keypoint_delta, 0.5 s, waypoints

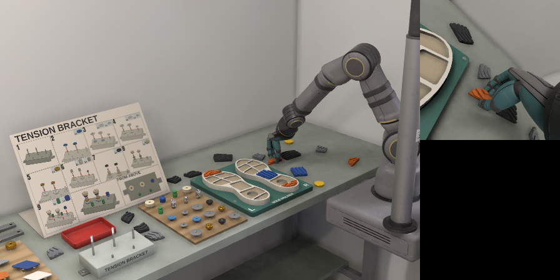R 193 830 1892, -1 100 0, -37 0 93, 20, tips 13 22 105, 18 54 106, 3 55 106. Base. Camera 844, -1 37 93, 100 4 0

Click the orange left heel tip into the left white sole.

R500500500494500516506500484t501511497i500490497m500496499
